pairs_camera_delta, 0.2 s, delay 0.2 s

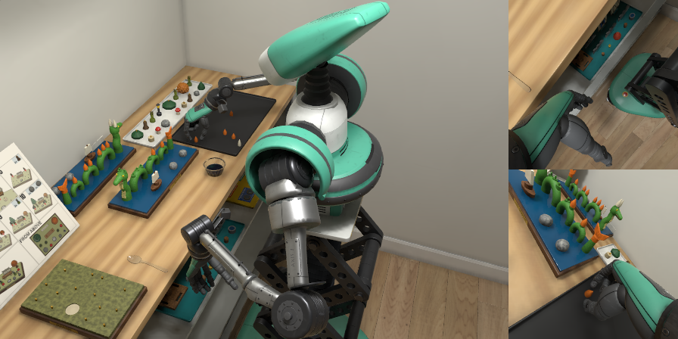R -213 -117 1788, -7 79 61, -99 4 -16, 14, tips 15 26 124, 15 67 125, 6 43 74, -10 40 66, -21 39 60. L -88 312 1321, 53 81 25, 61 -16 -78, 96, tips 15 12 123, 21 -106 124, 4 -106 125, -13 -107 122, -28 -104 102. Base. Camera 1035, 1 -79 -62

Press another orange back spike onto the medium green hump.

R: position x=+0 y=+2 z=+1 grip=-7 thumb thumb_x=+0 thumb_y=+5 thumb_z=+0 index index_x=+0 index_y=-4 index_z=+0 middle middle_x=+0 middle_y=+0 middle_z=+0 little little_x=+0 little_y=+0 little_z=+0 | L: position x=+0 y=+0 z=+0 | base forward=+0 left=+0 turn_left=+0.0
